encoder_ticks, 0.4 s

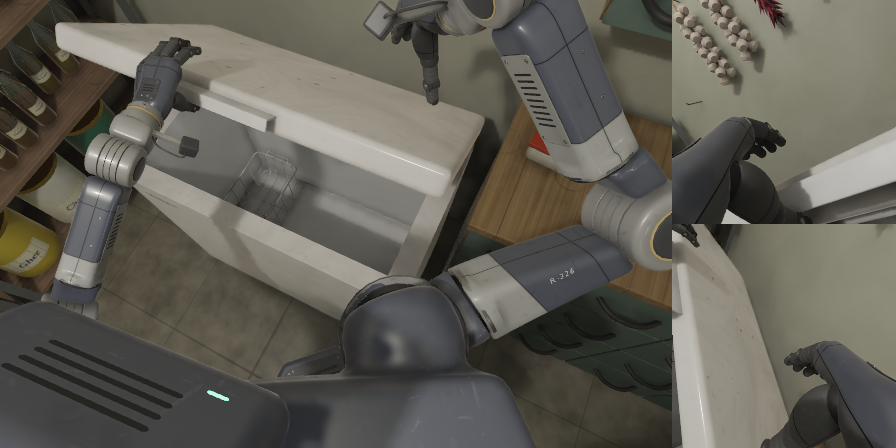R joints 80 103 -44 95 95 -99 21, 422 -363 1323, 0 0 -100, 100 0 0, 96, tips 15 -12 123, 21 106 124, 4 106 125, -13 107 122, -28 104 102. L joints 17 56 -52 86 22 -40 22, 663 -31 1184, 60 -35 -72, -62 36 -70, 85, tips 15 2 125, 21 -97 125, 4 -98 125, -12 -98 122, -28 -98 106. Torso joints 660. Camera 37 -165 1774, 40 -4 -92, -30 -95 -9
2959,3220,1547,3127,3133,922,2289,96,15,-12,123,21,106,124,4,106,125,-13,107,122,-28,104,102,2236,2682,1458,3032,2302,1590,2302,85,15,2,125,21,-97,125,4,-98,125,-12,-98,122,-28,-98,106,660

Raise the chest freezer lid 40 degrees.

2959,3220,1548,3127,3134,921,2290,96,15,-12,123,21,106,124,4,106,125,-13,107,122,-28,104,102,2266,2663,1452,3068,2310,1579,2290,81,16,-2,125,21,-97,125,4,-97,125,-12,-97,122,-28,-98,106,660
